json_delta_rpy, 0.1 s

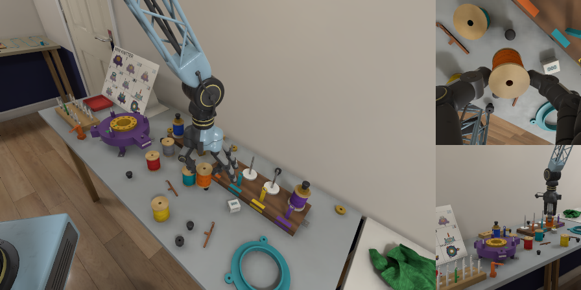R 367 -422 144, -1 -5 -100, -31 -95 5, 43, tips 0 -34 176, 30 102 174, 0 33 178, -30 98 175. Base. Camera -113 -321 645, 75 -22 -63, -22 -97 8

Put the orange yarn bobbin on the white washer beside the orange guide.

{"arm": {"position": {"x": 16.1, "y": -16.2, "z": 10.7}, "rotation": {"roll": -0.1, "pitch": 0.2, "yaw": 1.0}, "grip": 0.19, "index": {"index_x": 0.0, "index_y": -3.3, "index_z": 1.9}, "ring": {"ring_x": 0.0, "ring_y": -1.6, "ring_z": 0.4}}}
